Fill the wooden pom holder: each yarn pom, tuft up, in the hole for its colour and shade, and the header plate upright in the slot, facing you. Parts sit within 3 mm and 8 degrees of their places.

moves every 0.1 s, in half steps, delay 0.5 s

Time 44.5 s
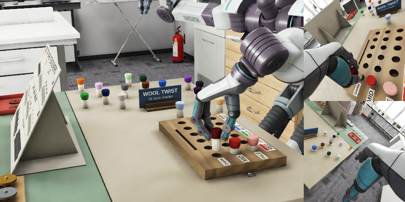C518 R507553763500600500417500445119t521486652i530630654m506630655e524565871 L540607519500600500588500453017t521461653i534424655m508424655e638574578

L500522500
L500524500t500494498m500504498
L500526500t500498500i500501500m500501500
L498534499t501500500i500499500m500499500
L498520499t500501500i500499500m500499500
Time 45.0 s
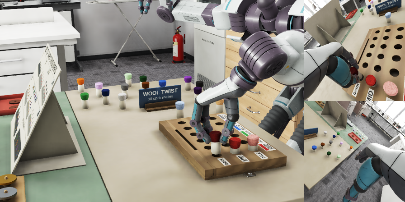C518 R507553763500600500417500445119t521486652i530630654m506630655e524565871 L539610519500600500588500453017t521461653i534424655m508424655e638574578

Li500498500m500498500
Lt500501500i500498500
L500500500t500502500i500496500m500496500
Lt500507500i500492500m500493500
Lt500511500i500490500m500491500
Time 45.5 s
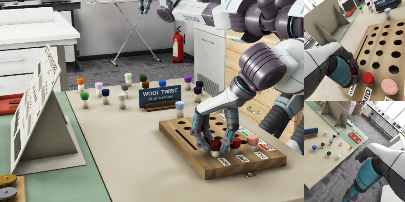C518 R507553763500600500417500445119t521486652i530630654m506630655e524565871 L539616519500600501588500453019t521463653i534424655m508423654e639577579

Lt500507500
Lt500502500
hold
hold
L500498500
